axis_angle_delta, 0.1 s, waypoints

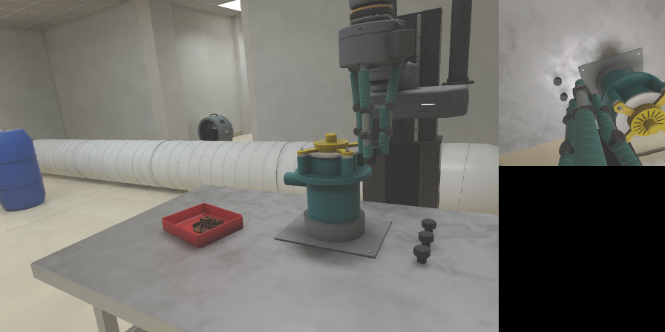R 623 59 982, 1 0 -100, 45 -89 0, 25. Camera 1204 192 1104, -81 -54 -23, -54 84 -9

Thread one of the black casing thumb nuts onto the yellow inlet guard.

position: -1.0 -2.8 1.8; rotation: -0.01 0.05 1.00 12.9; gripper: 1.6
